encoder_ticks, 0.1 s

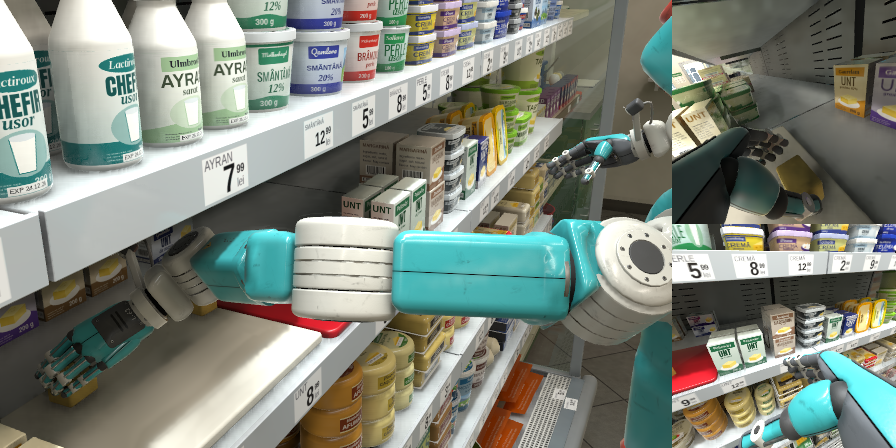R joints 63 46 -38 101 -99 61 -119, 407 -78 150, 0 82 -57, 100 0 -1, 63, tips 10 -8 81, 14 69 82, 3 70 83, -8 70 80, -19 69 68. L joints -47 101 25 66 45 -68 147, 269 589 52, 41 50 -76, 67 -74 -12, 50, tips 10 -1 82, 14 -61 83, 3 -60 83, -9 -60 80, -18 -59 72. Torso joints 590. Camera -401 533 421, 89 -30 -34, -32 -95 0
2761,2570,1621,3191,917,2738,698,63,10,-8,81,14,69,82,3,70,83,-8,70,80,-19,69,68,1509,3202,2337,2793,2565,1276,3718,50,10,-1,82,14,-61,83,3,-60,83,-9,-60,80,-18,-59,72,590

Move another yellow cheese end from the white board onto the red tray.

2761,2571,1622,3195,917,2739,700,63,10,-8,81,14,69,82,3,70,83,-8,70,80,-19,69,68,1424,3235,2333,2753,2606,1333,3761,45,10,-4,82,14,-58,83,3,-56,83,-9,-55,80,-18,-55,72,590
